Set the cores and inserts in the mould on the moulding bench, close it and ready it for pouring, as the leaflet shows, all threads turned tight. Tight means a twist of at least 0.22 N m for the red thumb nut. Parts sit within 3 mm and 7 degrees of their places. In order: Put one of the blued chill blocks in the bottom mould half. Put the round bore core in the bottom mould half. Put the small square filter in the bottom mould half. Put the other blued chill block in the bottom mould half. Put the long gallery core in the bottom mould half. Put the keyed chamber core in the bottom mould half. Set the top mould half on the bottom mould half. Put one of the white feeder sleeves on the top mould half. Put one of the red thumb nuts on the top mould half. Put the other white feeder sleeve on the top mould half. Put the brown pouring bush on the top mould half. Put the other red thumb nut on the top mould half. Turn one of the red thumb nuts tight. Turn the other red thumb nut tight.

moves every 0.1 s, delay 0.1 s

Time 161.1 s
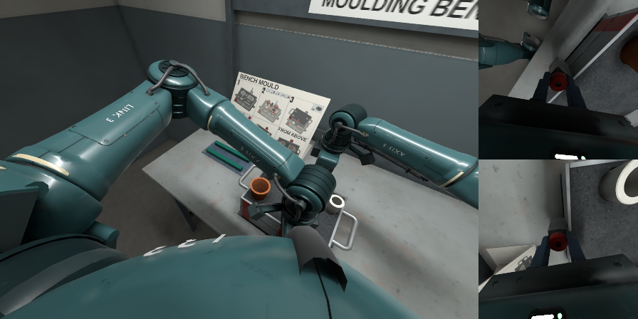C547 R562613335499600499451498413041e605557274 L528615288501600499518501598038e469538329

hold
hold
R500500500500491500500 L500500500500491500500
R500500500500478500500 L500500500500478500500
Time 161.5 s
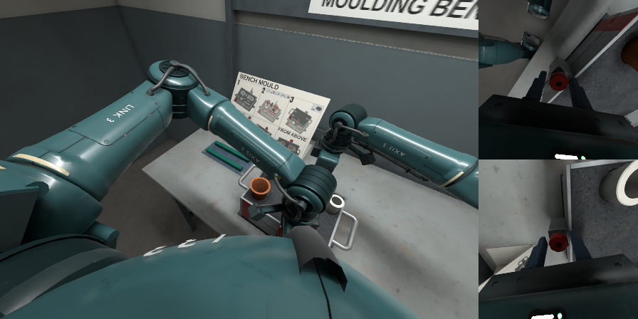C547 R562613335499600499451498413044e605557274 L528615287501600499518500598044e469538329

R500500500500465500500 L500500501500465500500
R500500500500455500500 L499500501500456500500
R500500500500450501500 L499500500500451500500
R500500500500450501500 L500500500500449500500
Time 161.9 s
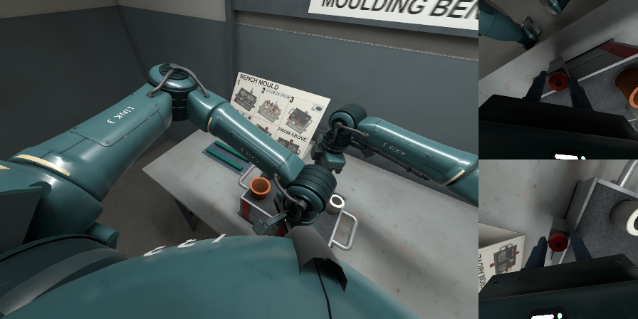C547 R562613336499600499499499400044e605556274 L528615288500600499469501595044e468540329

R500500500500449500500 L500500500500449500500
R500500500500449500500 L500500500500449500500
R499500500500449501500 L500500500500449500500
R500500500500449501500 L500500500500449500500
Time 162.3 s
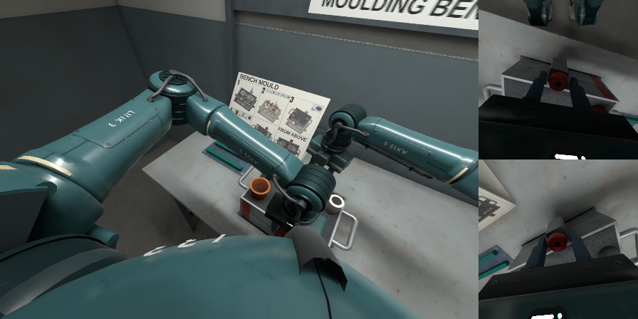C547 R562613336499600499568500427044e606554274 L528615288500600499412501547044e467543329

R501499500500449501500 L500500500500449501500
R500499500500449501500 L500500500500449501500
R500500500500450501500 L500500499501449500500
R500501500500450500500 L500500500501449500500
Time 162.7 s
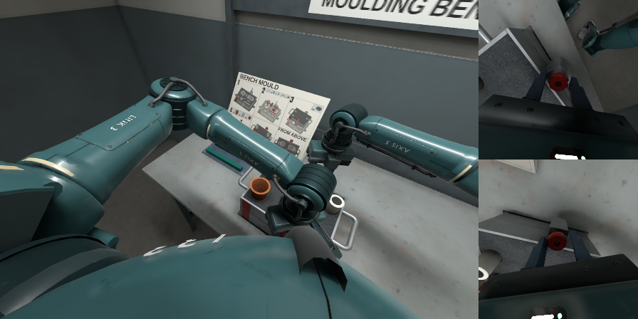C547 R562613335498600499600502496044e606553275 L528615288500600499404499471044e466546329

R500500500501449500500 L500500500500449500500
R500500500500449501500 L500500500500450500500
R500500500500449501500 L500500500501449500500
R500500500500449501500 L500500500501449500500
